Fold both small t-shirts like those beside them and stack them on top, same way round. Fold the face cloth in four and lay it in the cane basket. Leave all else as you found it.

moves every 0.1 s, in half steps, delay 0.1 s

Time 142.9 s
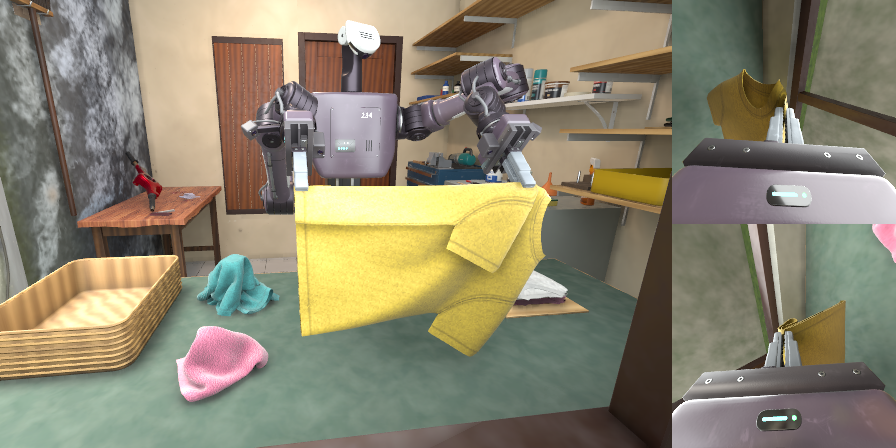C516 R489526384511564424492577564003e464549488 L586527397511564424508423436004e623471510

R500498503499500501500 L499498501499500501500
hold
hold
hold
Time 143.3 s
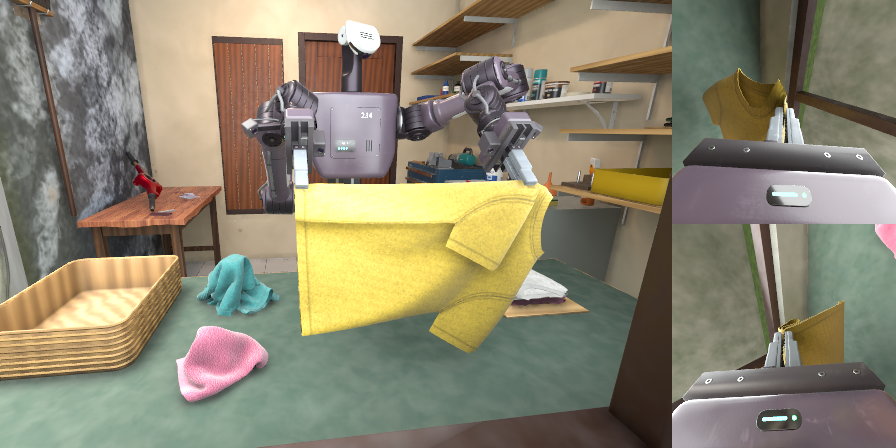C516 R489526384510564424491577563003e463549488 L586526397510564424508423437004e623472510

hold
hold
hold
hold
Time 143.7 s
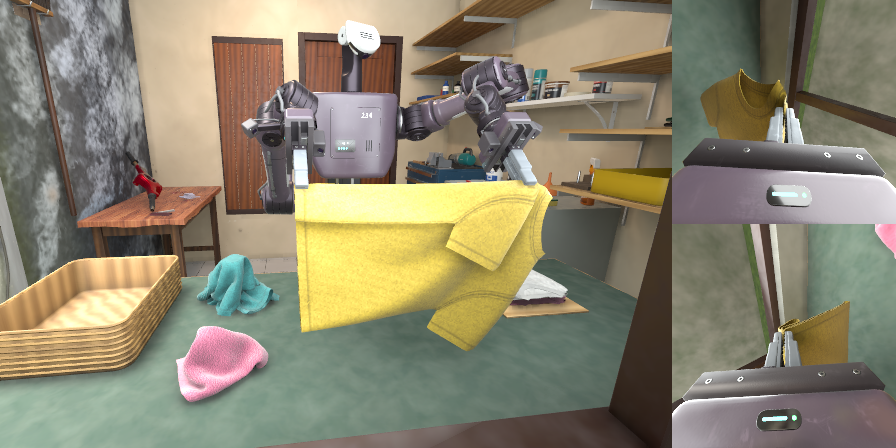C516 R489526384510564424491577563003e463549488 L586526397510564424508423437004e623472510

hold
hold
hold
hold
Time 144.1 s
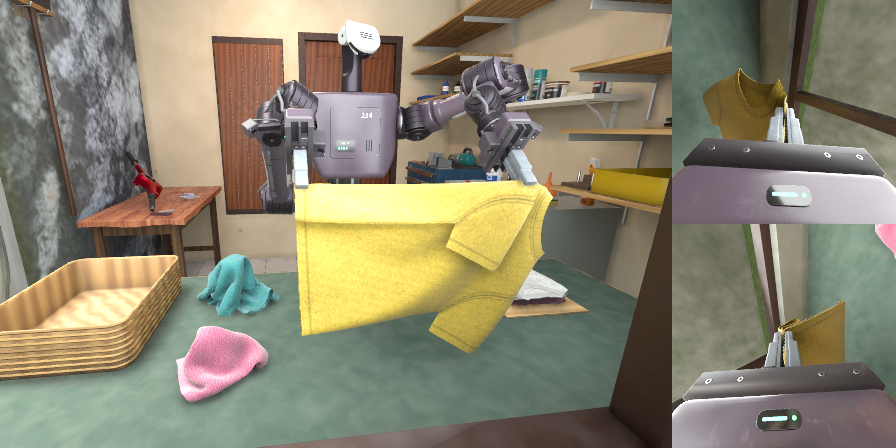C516 R489526384510564424491577563003e463549488 L586526397510564424508423437004e623472510

hold
hold
hold
hold
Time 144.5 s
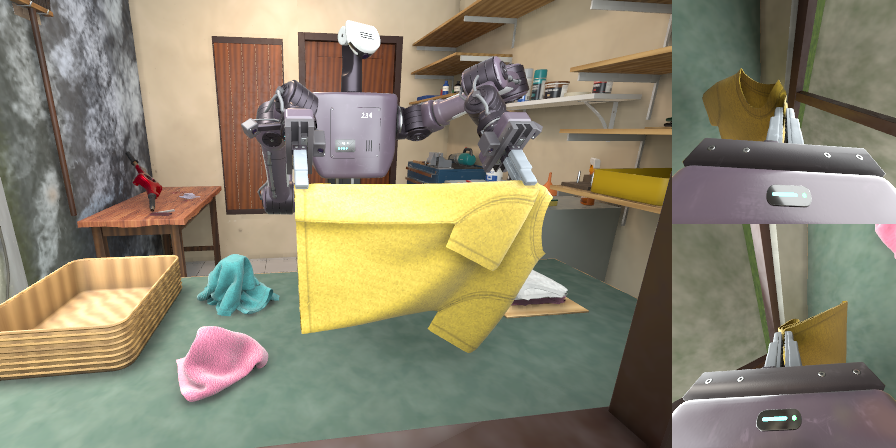C516 R489526384510564424491577563003e463549488 L586526397510564424508423437004e623472510

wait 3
R498504510500500500500 L498504510
R495512518 L498510518501500499500
R496520528503500500500 L496518528503500500500
R494526535 L494526535503498500500
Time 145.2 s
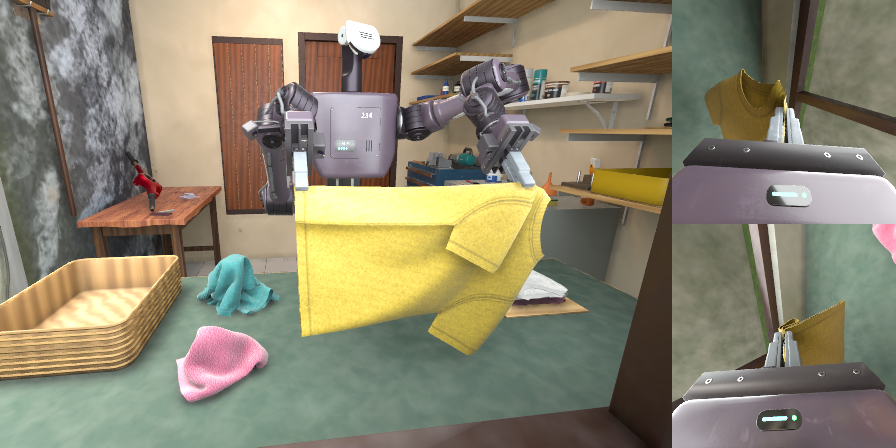C516 R488528386510564424491576564003e464551491 L585528399510565424508424436004e624472511

R494534541503500500500 L495534542504498502500
R492538545506500500500 L494538546504500502500
R492540548 L492540548504500502500e511510509
R494542546504500502500 L492542548503500500500e508510506
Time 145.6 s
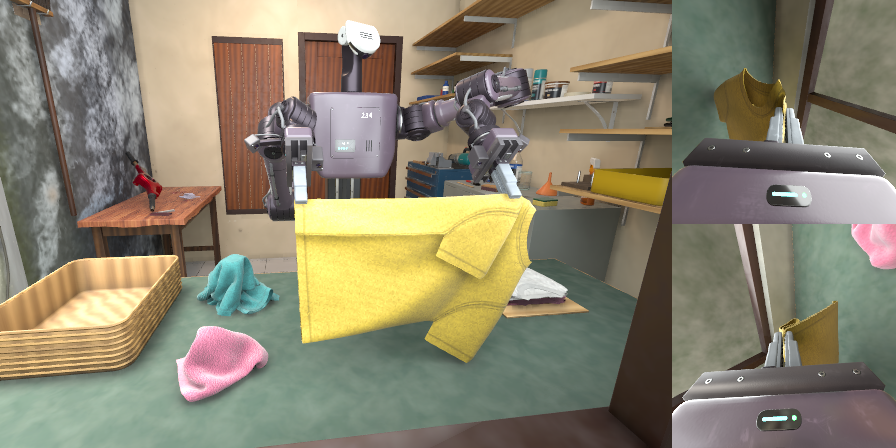C516 R487537396510567427491574566003e465559499 L584538409510567427510426433004e628475514

R492542545504500502500 L494540546504500499500e510510508
R492542545503500500500 L492542545
R492544545503500500500 L492542545504500502500
R492542545504500499500 L494542544504500502500
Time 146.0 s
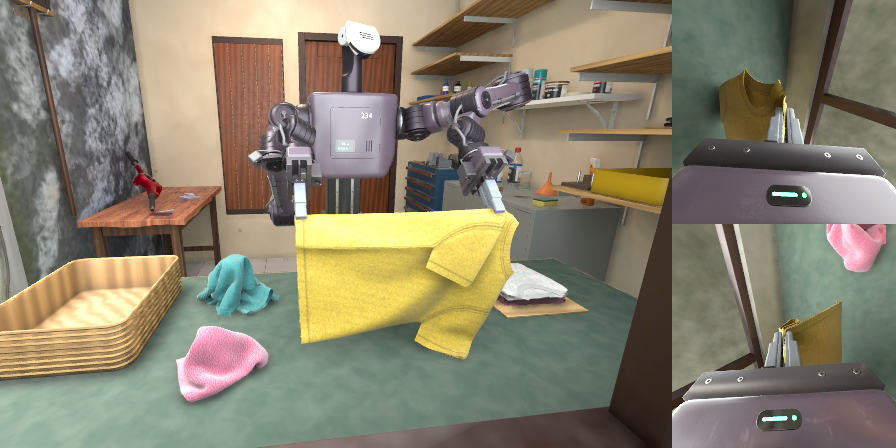C516 R486546405510569428491573568003e464565509 L583546418510569428509428432004e630477516

R494542544504500499500 L494542544503500500500
R494544544504500502500 L494544544503500500500
R494544544 L494544544503500500500
R491544543503500500500 L492544545503500500500e504512502
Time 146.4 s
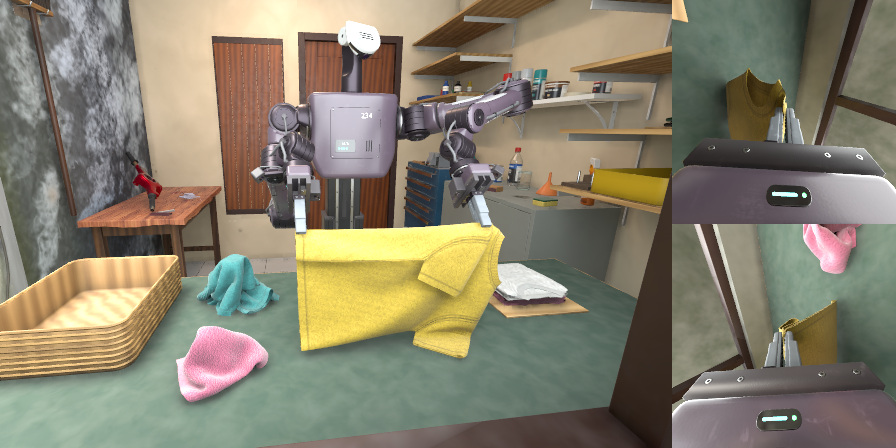C516 R485556414509571430490570570003e459569520 L582556427509571430510430430004e633482518

R491542543504498499500 L492542545503500500500
R494542544504500499500 L494542544503500500500
R494544544504500502500 L494544544504500502500
R492544542504500502500 L492542542504500502500
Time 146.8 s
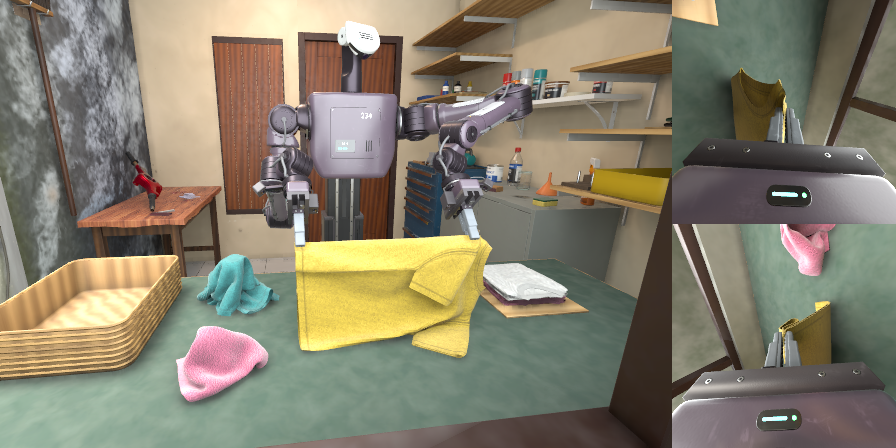C516 R484566423510573432490568572003e453571531 L580566437509573432510432428003e634485520

R494544544503500500500 L492542545504500499500
R492544545503500500500 L494542544504500499500e501514499
R491544543506500500500 L494544544504500502500e503514497
R494544544 L494544544504500502500e508528503
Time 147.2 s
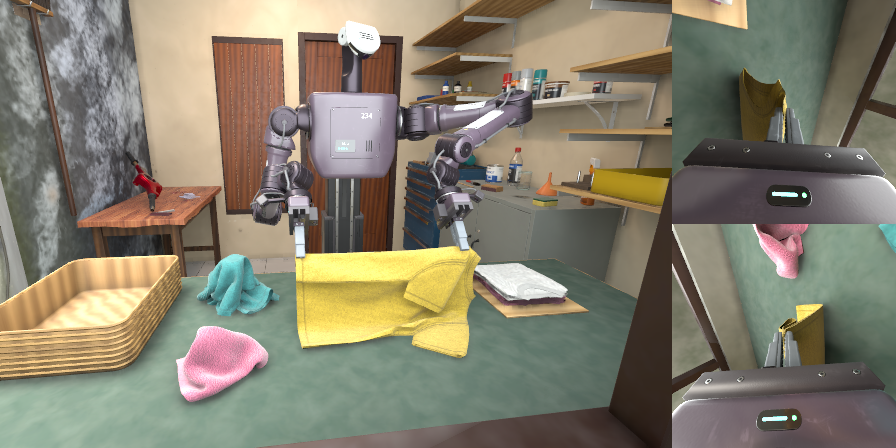C516 R482576433509575434490566574003e439569541 L579576446509575435510434425003e635488520

R495544542504500502500 L494544544506500500500e507538510
R492544542504500502500 L492544542e505534506
R494546544504500499500 L494544544503500500500e505526506
R494546544504498499500 L494544544504500502500e511534515
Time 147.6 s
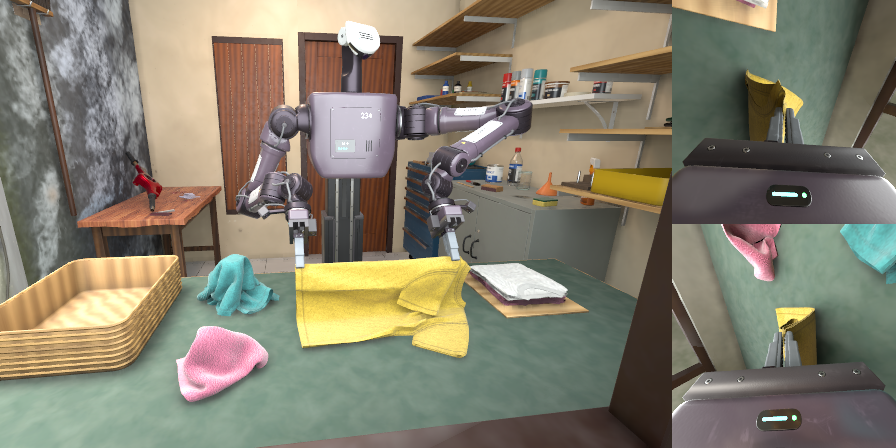C516 R481587443509578437490563577003e423562546 L577587457509578438511437423003e637495522

R492544545506498500500 L494542544504500502500e508532515
R492544545504500502500 L494542544504500502500e506532516
R495542545504500502500 L495542545504500502500e505532517
R494540546504500502500e452456495 L494542546504500499500e506534519
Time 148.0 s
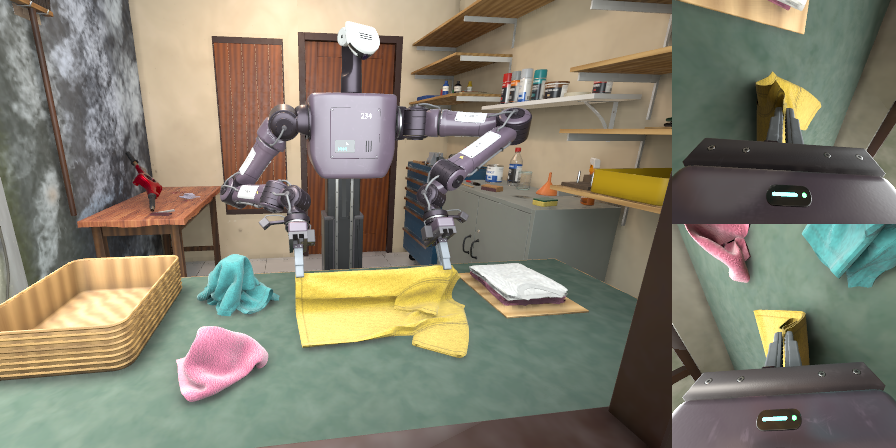C516 R479597453509580440489560579003e410554548 L576597466508580440512440421003e639503526

R495540548e457452491 L492540548503500500500e506532522
R492538548503500500500e462456491 L492538548503500500500e506526522
R492540551 L493536549503502500500e506528524
R493534549503500500500 L495534551e504528526
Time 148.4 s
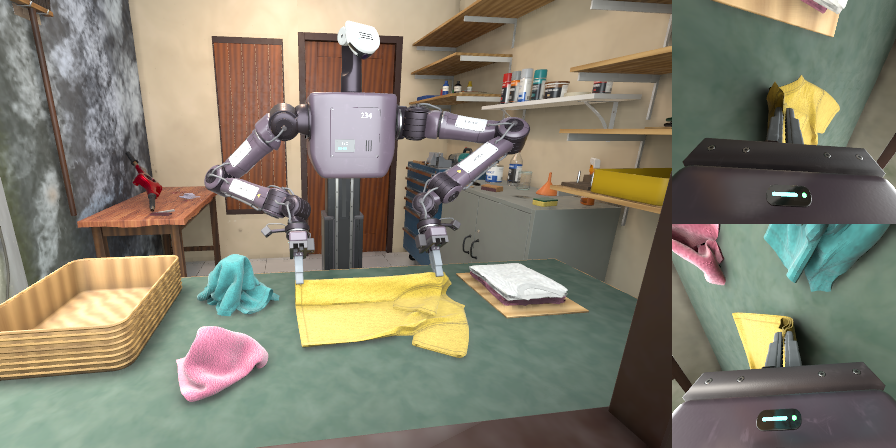C516 R478605462508581442489559580003e401544547 L575605475508581442511442420003e640510531

R494528546 L494530546501500501500e505522520
R495524542 L494524541e499520511
R496518531 L496518531e498514504
R496512522501500501500 L498512521500500500500e499510501
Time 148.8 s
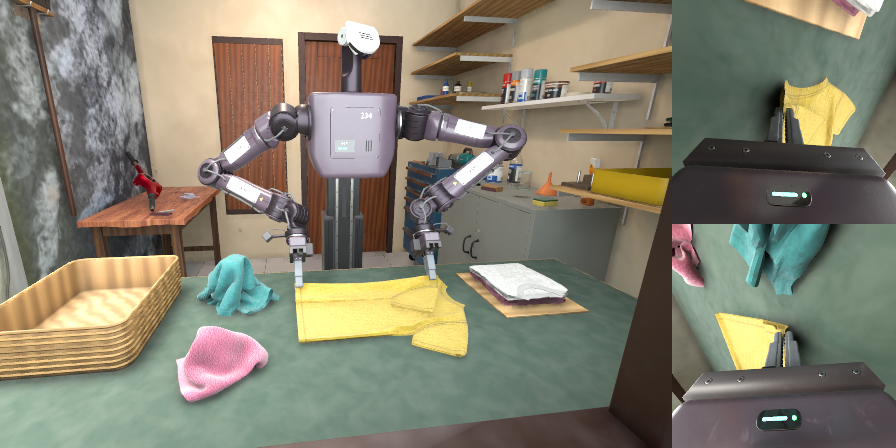C516 R477611472508581443489558581003e398540547 L574612485508582443511443419003e640514533

R498506513 L498504513
hold
hold
hold
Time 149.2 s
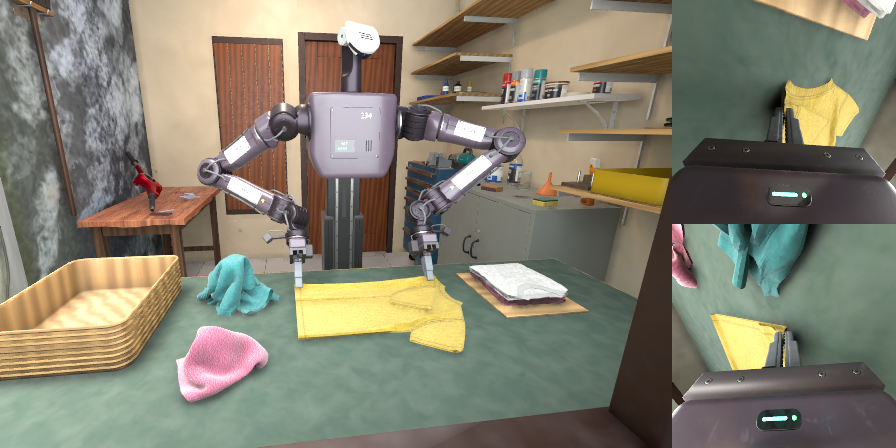C516 R476612473508582443488557581003e398540547 L573612486508582443511443419003e640515533

hold
hold
R501500501
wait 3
R501498501500500500521 L500498503500500500520
R501496501 L500496503e504504513
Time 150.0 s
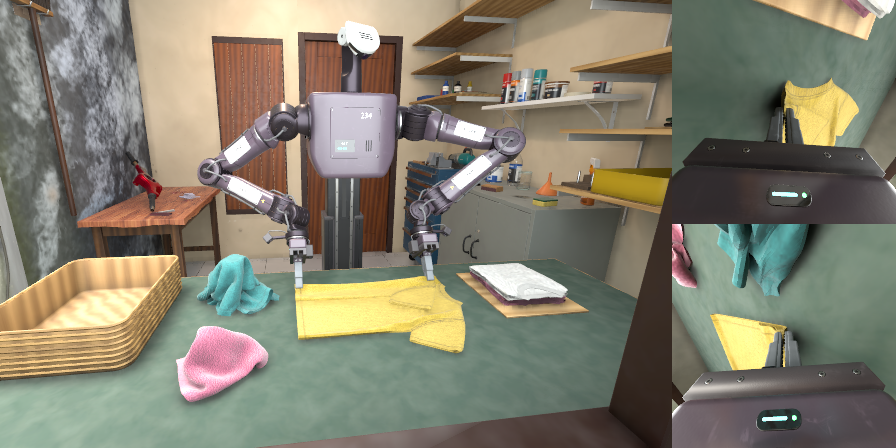C516 R477612473508582443488557581003e399541547 L573612486508582443511443419003e640515533

R500496503
hold
hold
hold
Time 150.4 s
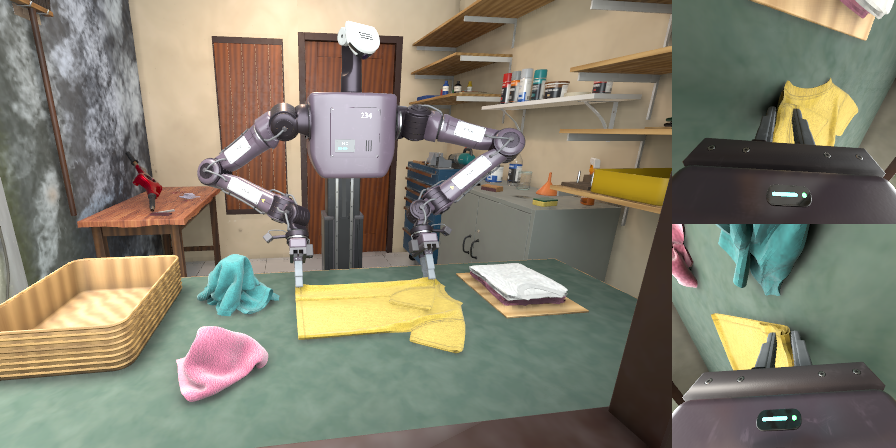C516 R477612473508582443488557581024e398540547 L573612486508582443511443419023e640515535

hold
R500498503 L500498503
R500492508 L500494508
R499486517 L498486515e506498516
R497476524500502497500 L498476521e509500527
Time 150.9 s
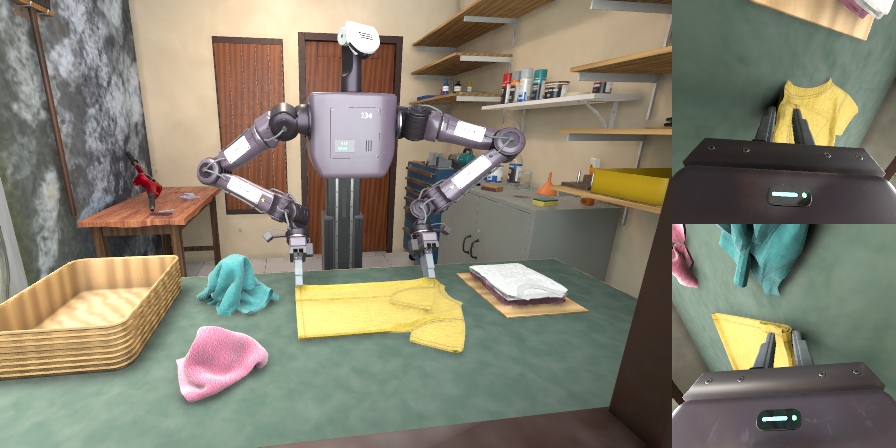C516 R477611474508582443488557581024e398539547 L573610488508582443511443419023e641515536

R497466527 L499468525
R498454518501502501500 L498456518503500500500
R500448506504500502500 L497448506504500502500
R504458496506500500500e496492517 L497458497504500502500
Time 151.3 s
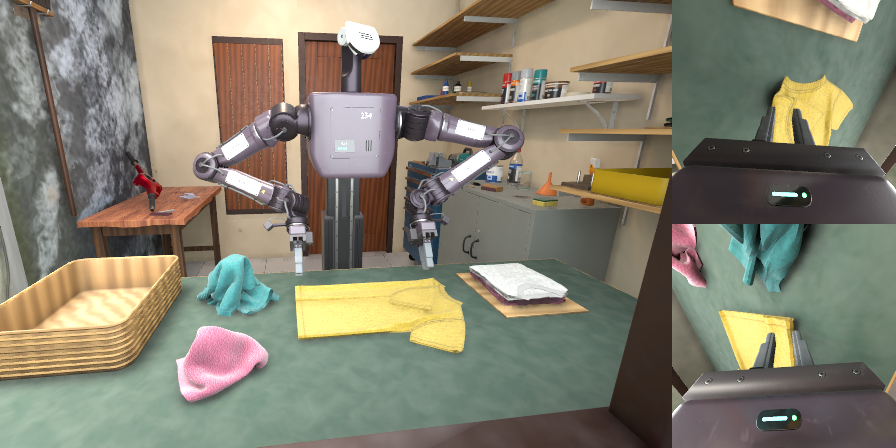C516 R476601478508583444489556582024e394534546 L573601491507583445512444418023e644512545

R506470495506500500500e516520547 L499472496506500500500
R502476493506500500500e540546577 L502478496507500499500
R500476494507500502500e568564592 L504478496508500500500
R497478494507500502500e599578597 L506478495508500500500
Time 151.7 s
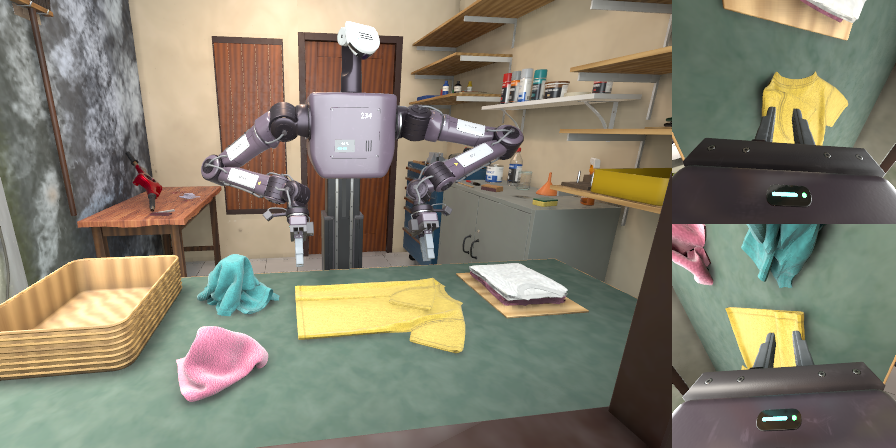C516 R477595476507586449489552585024e403542561 L572595489507586449512448415023e643513544

R498480491507500502500e630584587 L506482495508500500500
R499482490507500502500e651580571 L503484492508500500500
R502482490507500502500 L502484490508500500500e491492460
R502482487507500502500 L503484489508500500500
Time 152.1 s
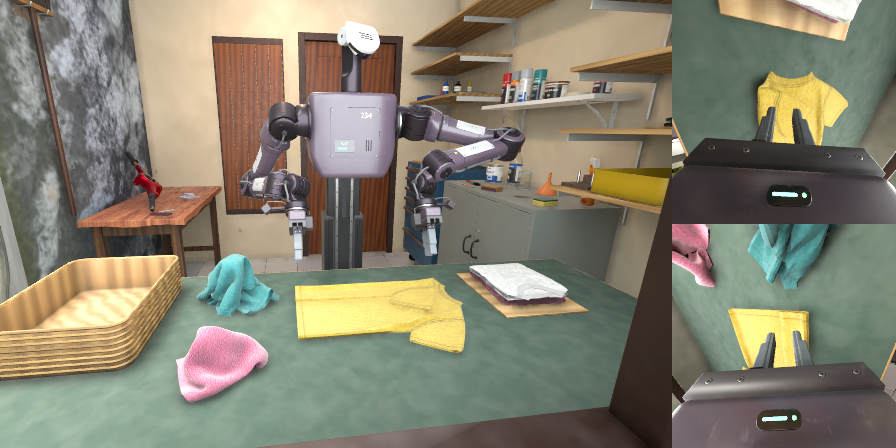C516 R477591474506588454489547588024e433558577 L573591487506589454512453412023e642513537

R502482485508500500503 L501482486508500500503
R504476475511500501500 L498476474511500501500
R507470464515500502507 L495470462515500502507e481478450
R512472457518500502500 L492472453517500501500e477464439
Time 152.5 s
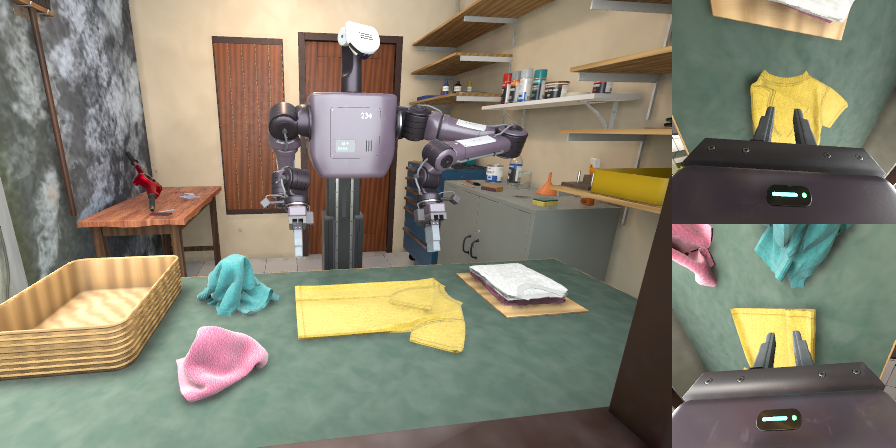C516 R478586468505592462488539591024e463567570 L573586481505592462513462409030e639510529

R512478454517500501511 L490476450517500501505e477458442
R511482452514500501500e526520406 L487482450515500502500e476456446
R511484452513500502503e500516408 L487484450513500502503e474456451
R510488458511500503500e498508418 L488488454511500501500e472462458
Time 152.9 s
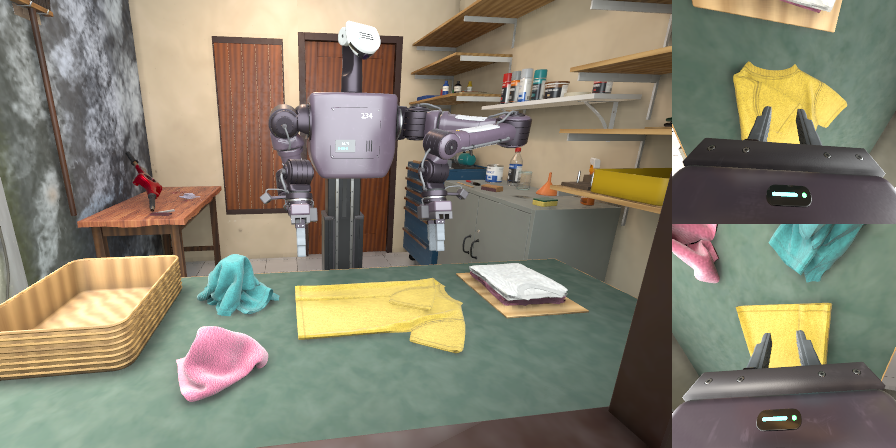C516 R481582457504596473487527595038e470572550 L571582469504596473513473405038e634500517

R509492462510500502500e506502432 L489492461510500502500e475470463
R507496472508500500500 L493496471507500502500e479478471
R505498482 L495498480506500500500e484488479
R502498493e502500482 L496498490e491494490
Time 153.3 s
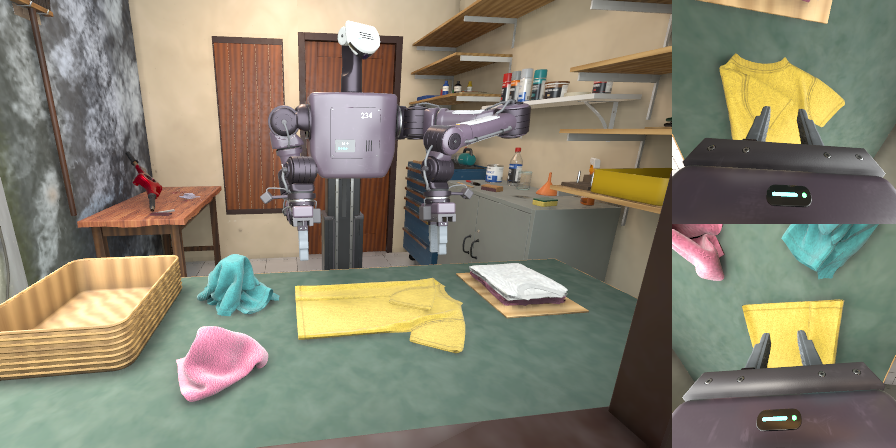C516 R483581450503598480487521597038e471571540 L570581462503598480513479403038e629495511

R499498499500500500503e502506487 L497498500e497496497
Re500504492
hold
hold
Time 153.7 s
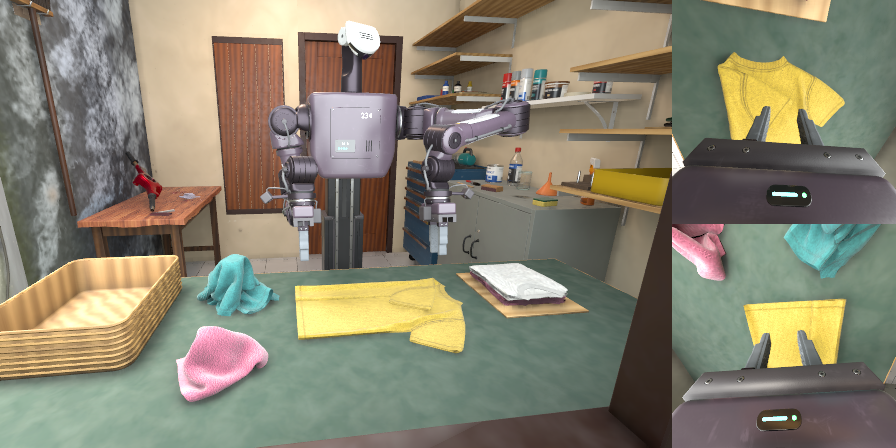C516 R483581450503598480487521597041e472572538 L570581462503598480513480403038e629494510

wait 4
R497500503
hold
hold
hold
R499500499 L496498493
R499500493500500500497 L495498483e488492487
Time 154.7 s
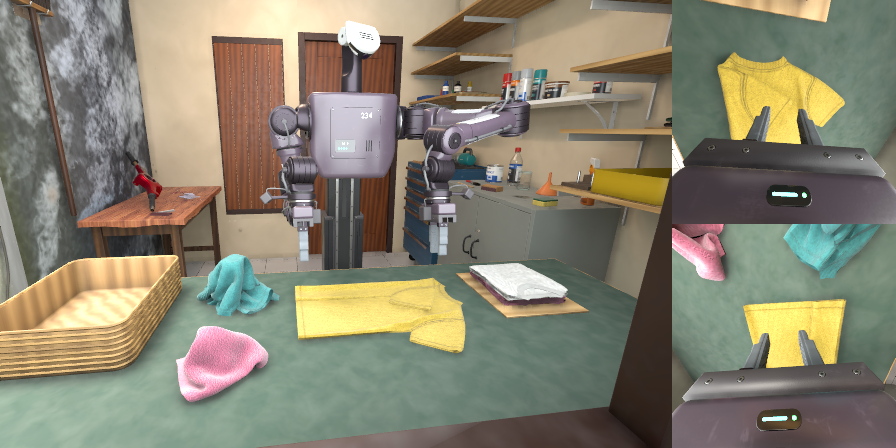C516 R483581450503598480487521597041e472572538 L570581461503598480513480403038e629494510

R498500486503500500500 L492500470503500500500e481490479
R498502480504500502500 L489502461504500502500e472496472
R500504476504500502500e502494466 L485504451504500502500
R501506475506500500500 L487506447506500500500
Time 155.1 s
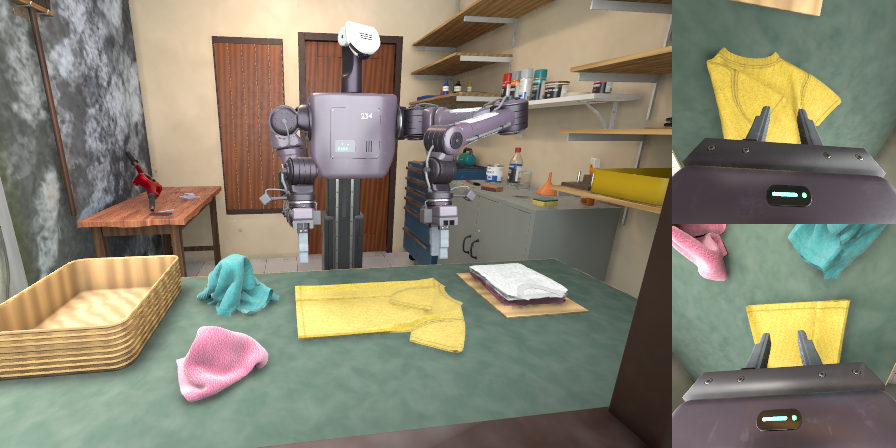C516 R483582446502598482487518597038e472572533 L568582454502598482513482403038e623493505

R501510472506500500500 L486508446506500500500
R501514472506500500500 L487512447506500500497
R500514470506502500500 L488512446504500502497
R501516472504500502500 L487516447504500502500
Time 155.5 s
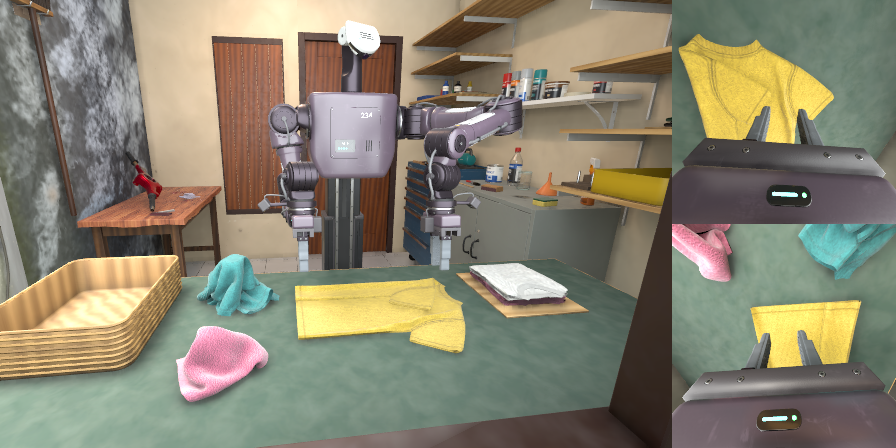C516 R483585439502599487487514598038e472570526 L565584441502599487513487402038e614494497

R501518472504500502500 L485520448506500500500
R501522472506500500497 L488522448506500500500
R501524469506500500500 L490522450506500500500
R501526469507500502500 L490524450506500500500
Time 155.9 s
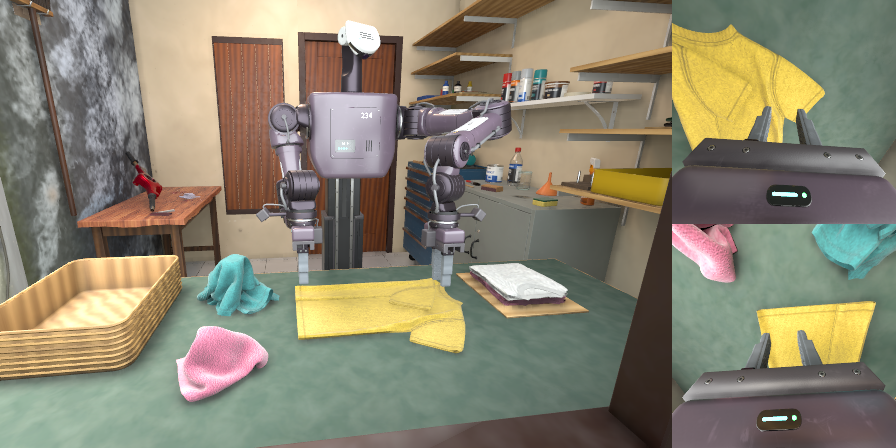C516 R484590432501600491487509599038e471568519 L563590429501600492514492401035e602498490

R501530469507500502500 L489528453504500502500
R501532469506500500500 L491534457506500500500
R503536473506500500500 L495538462506500500500
R501538477506500500500 L496540469506500500500
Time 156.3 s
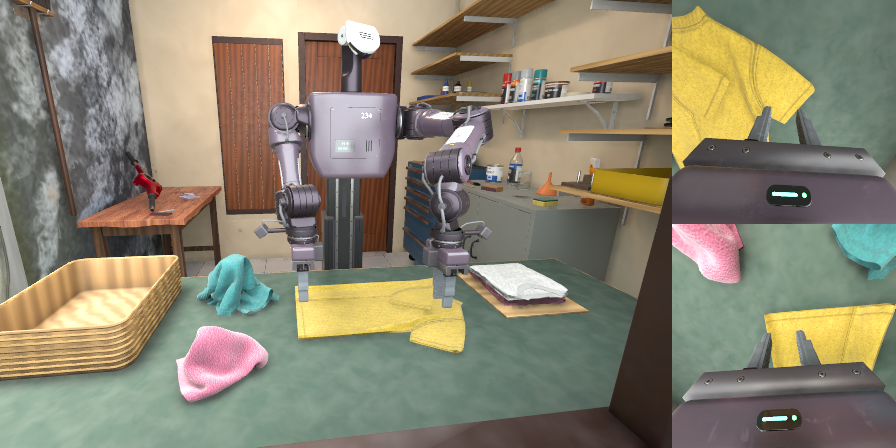C516 R484597425500600497487503599035e470565512 L560597418500600497513497401035e584504485

R501542483 L498542477e390548498
R501544489 L498542486500498500500e402552508
R502542496500500500500 L500538492e429552514
R501542499 L499536499e465540513
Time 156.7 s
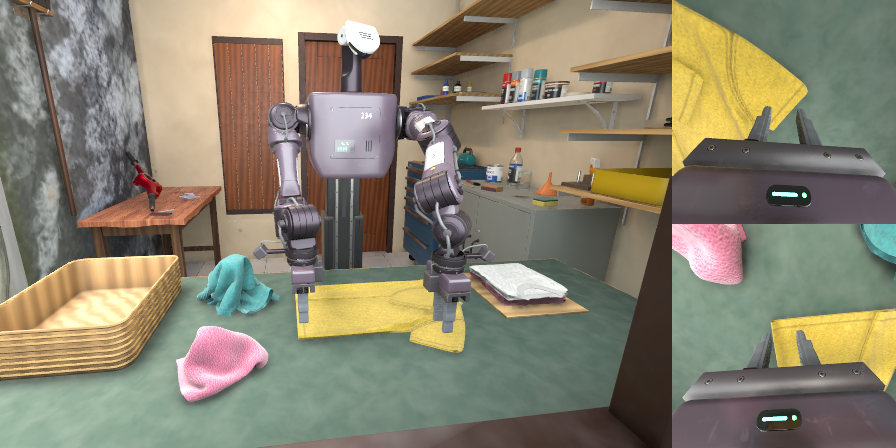C516 R484607421500600499487501599035e468565509 L560607412500600500514500401035e564514486

R501540501 L503536506e491526508
R500530503 L504530510499500501500
R501518501500500500500 L502518511
L504506510
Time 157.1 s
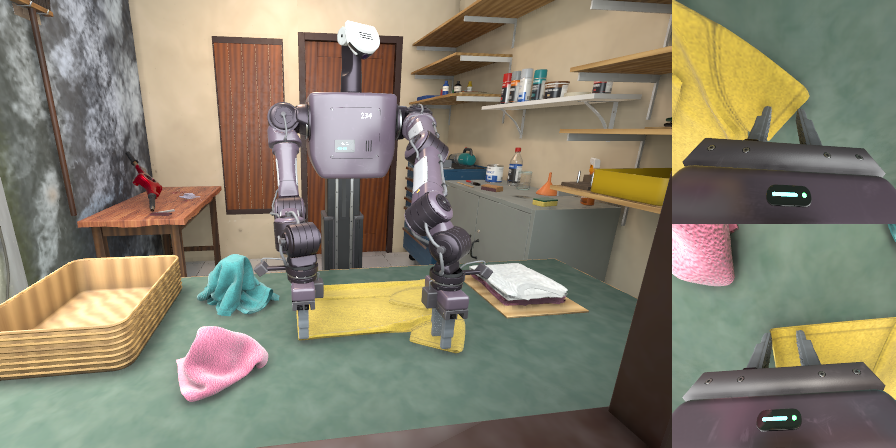C516 R484615421500600500487500599035e467565509 L559615412499600500513500401035e563518487

R501500504
hold
R500500503
hold
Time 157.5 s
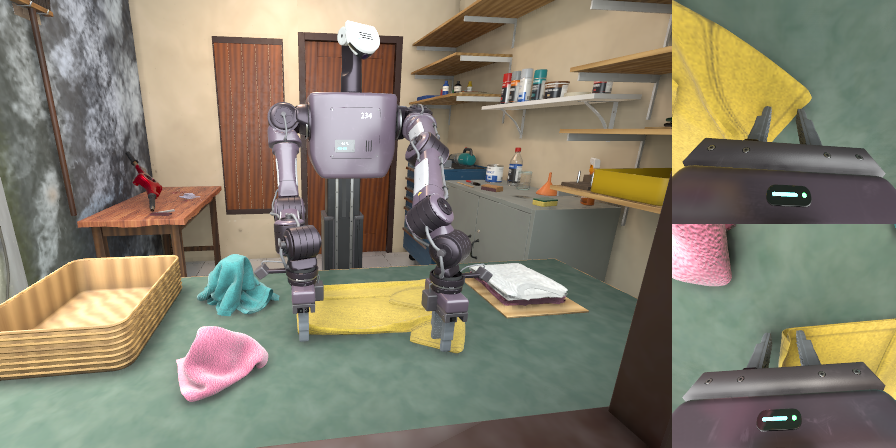C516 R484615421500600500487500599035e467565510 L559615412500600499514500401035e564518487

hold
R501496501
R503496500
hold
hold
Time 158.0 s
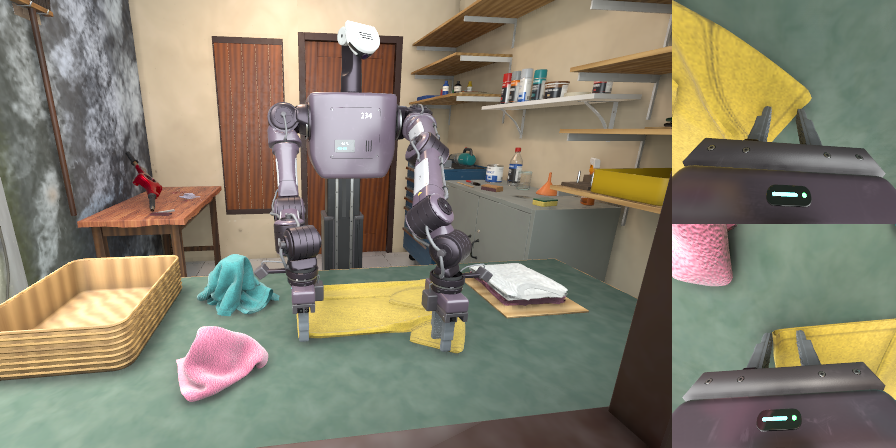C516 R485615420500600500487500599035e467564509 L560615412500600499514500401035e564518487

hold
R501500504 L500498508
R501502504 L501502510
R500502503 L501502510
R500502500
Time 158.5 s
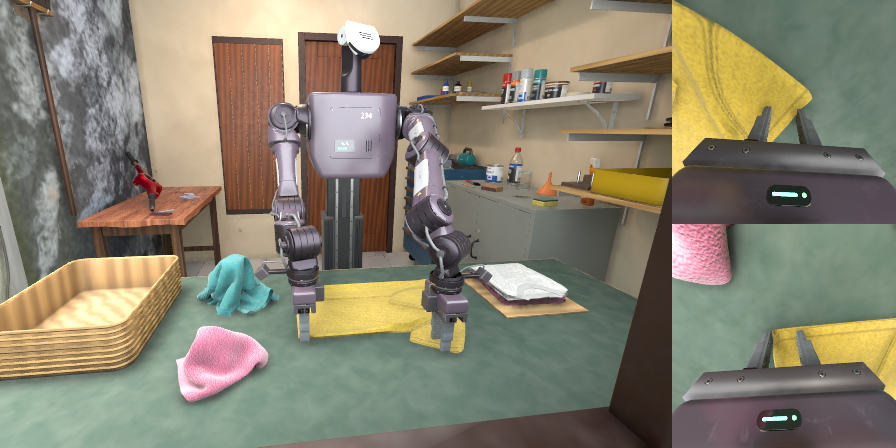C516 R485616421500600500487500599035e467565509 L559616412500600499514499401035e564518487

R501502501
hold
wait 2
R500502503 L499500511
R500504503 L501502516501500499500
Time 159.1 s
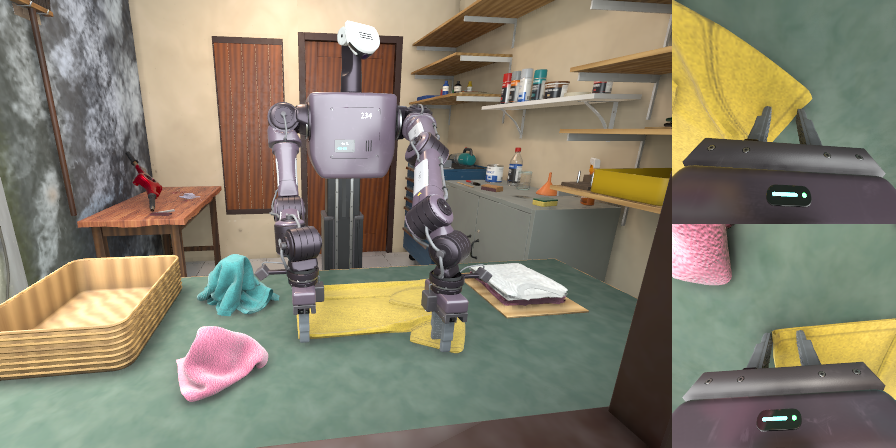C516 R485616421500600500487500599035e467564509 L559616413500600499514499401035e564518487

L501504516
hold
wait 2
R501506501 L499504511
R501506501500500500495 L499506511501500501495
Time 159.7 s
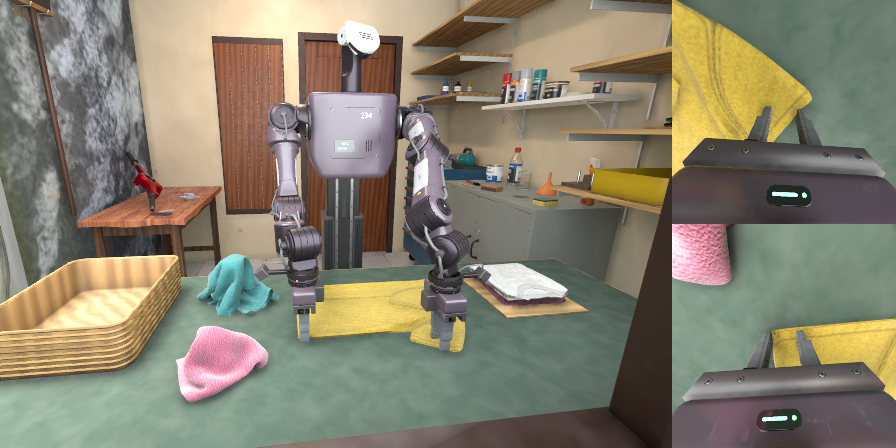C516 R485616420500600500487500599035e467564509 L559616413500600499514499401035e564518487

R500504503 L501506513
R500504506500500500490 L499506514500500500490
R500504508 L499506517
R500504508499500499490 L499504517500500500494
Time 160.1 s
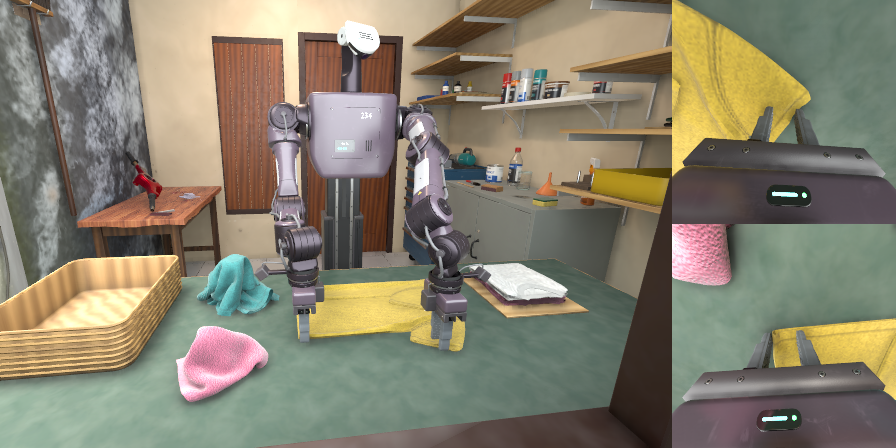C516 R485616421500600501487499599026e467565509 L559616414500600499514499401026e565518486

R500504508
R500506508500500500495 L499506514501500501495
R500506508
R500504508500500500495 L501504516503502500495
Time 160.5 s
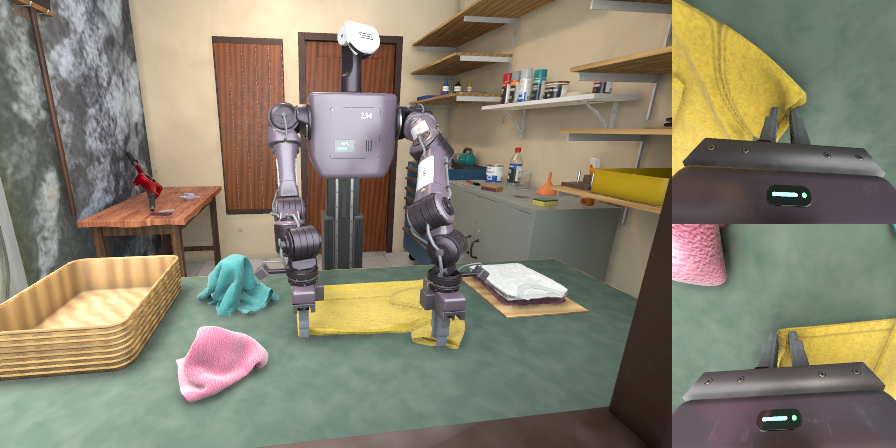C516 R485616422500600500487500599015e467565510 L559616415500600499514499401015e567516486

R499506511 L499504517
R501506510500500500497 L499506517500500500497
R499506511 L499504517
R500506508500500500495 L501504516500500500495
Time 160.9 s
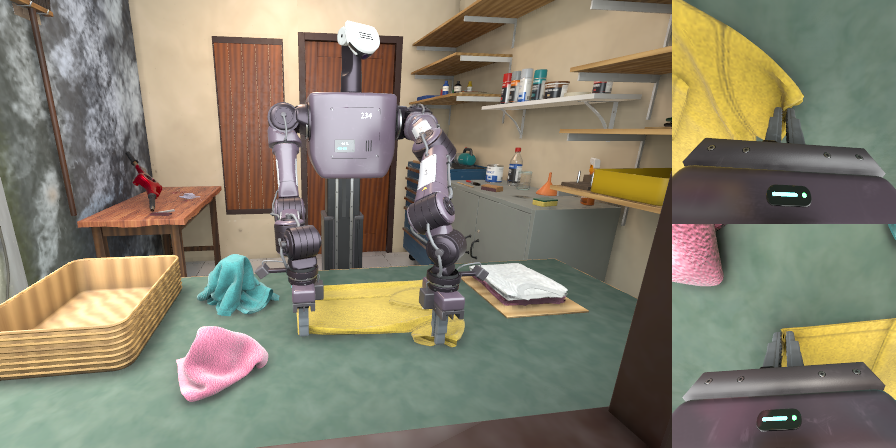C516 R484616423500600500487500599006e467566512 L559616416500600499513499401005e570515485

R499506511 L501506516
R499506511 L499506514
L499506514
hold
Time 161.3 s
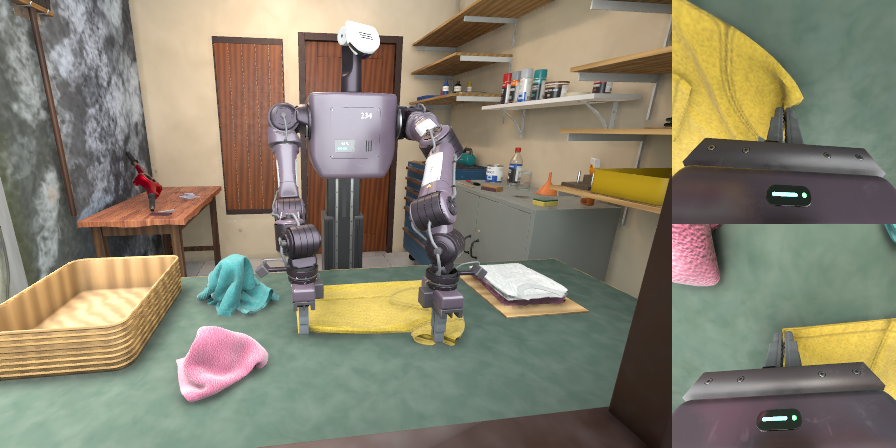C516 R484616424500600499487501599003e467566513 L559616417500600499513499401003e573514485

hold
hold
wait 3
R498504507500500500500 L501498513
R500500508499500501500 L499488514500500500500
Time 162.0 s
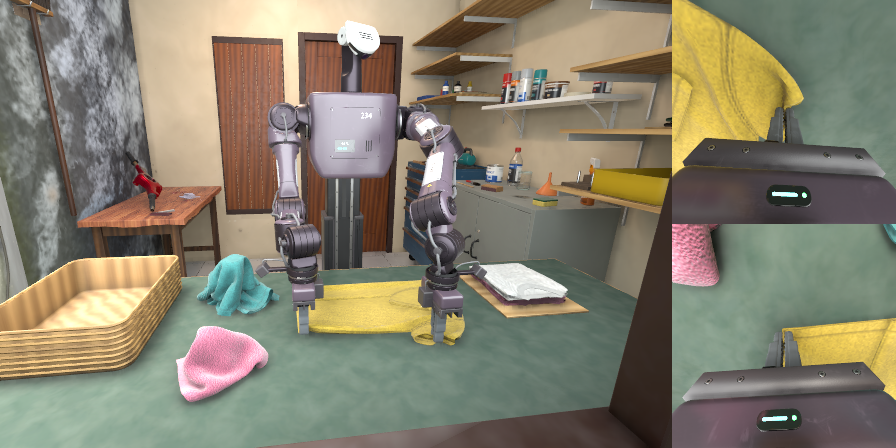C516 R484616424500600499487501599003e467566513 L559615418500600499513499401003e574513485

R500492508496500501500 L501474513497500500500
R500486508493500498500 L502460511493500498500
R500480508490500498500 L501454516492500500500
R500478508490498498500 L499450520490500501500
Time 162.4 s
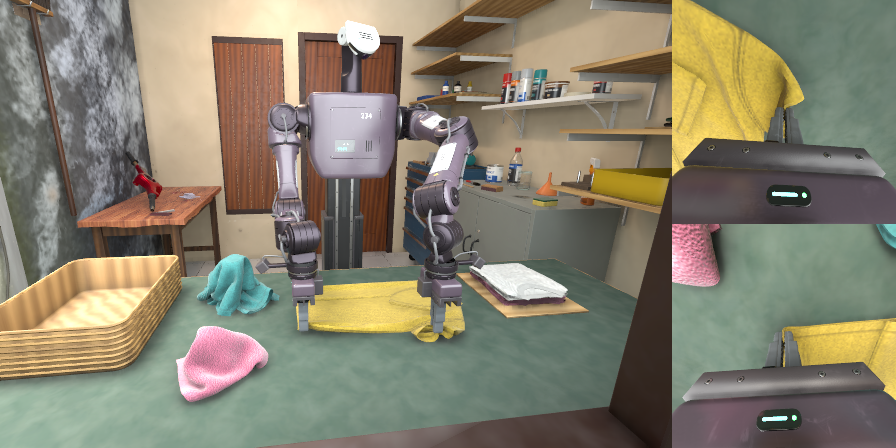C516 R484613425501600494487506599003e466568517 L559608419501600495513495401003e585505485

R498480510489498499500 L497450524489500499500
R499482511489500499500 L496452525490500498500
R499482514489500499500 L496456531490500498500
R497482514490500498500 L496460534489500499500
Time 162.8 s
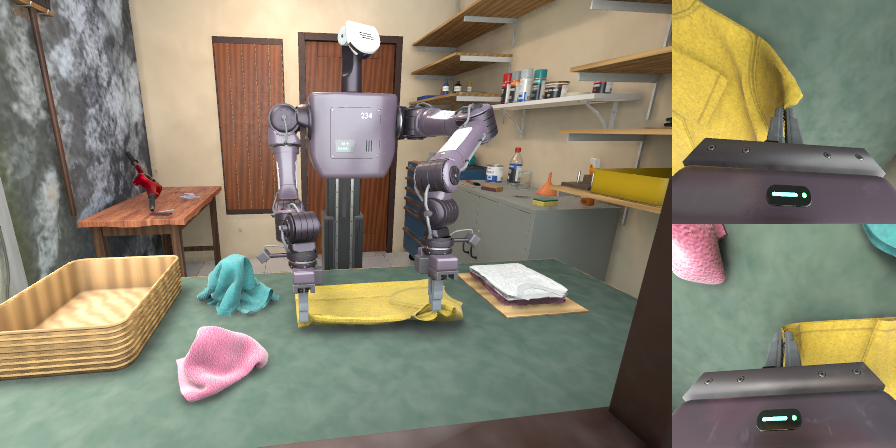C516 R484609428501599486486514598003e465570523 L558598425502599487513486402003e598498488

R496486517490500498500 L495464539489500499500
R498488518487500498500 L495468542490500498500
R498488518487500498500 L495474545490500498500
R496490520490500498500 L492478548489500499500e528484515
